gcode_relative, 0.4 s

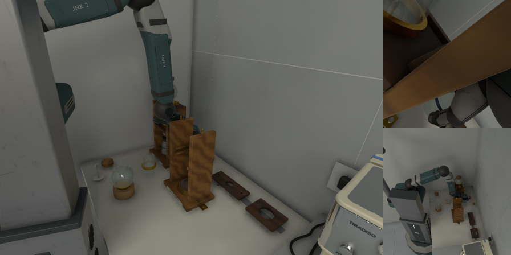R 221 -496 97, -8 -14 -99, 44 -89 9, 51, tips 15 10 124, 21 77 125, 3 77 125. Base. Camera -520 -253 540, 87 -28 -41, -29 -96 4

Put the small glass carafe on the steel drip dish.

G91 G1 X0.0 Y-0.1 Z28.4 A0.0 B0.0 C0.0 S36.8
